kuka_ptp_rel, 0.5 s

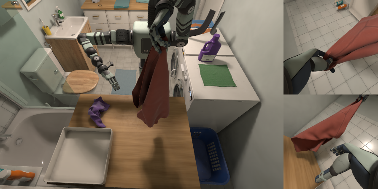R joints 135 96 50 133 26 -2 -91, 450 -228 1159, 43 36 -83, 63 54 56, 81, tips 13 -11 103, 17 86 105, 3 89 105, -11 90 102. L joints 158 -5 58 50 60 -25 -101, 576 29 1543, 71 49 -51, -57 82 -1, 0, tips 20 -59 94, 16 -69 108, 5 -28 99, -10 -56 103. Torso joints 839. Base. Camera 983 -41 1821, -58 -2 -81, -4 100 0

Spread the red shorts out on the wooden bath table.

R: PTP_REL {A1 1.10, A2 -3.06, A3 0.41, A4 -4.20, A5 -1.29, A6 -6.51, A7 7.50}
L: PTP_REL {A1 0.04, A2 5.54, A3 5.45, A4 5.88, A5 0.15, A6 3.47, A7 -2.72}
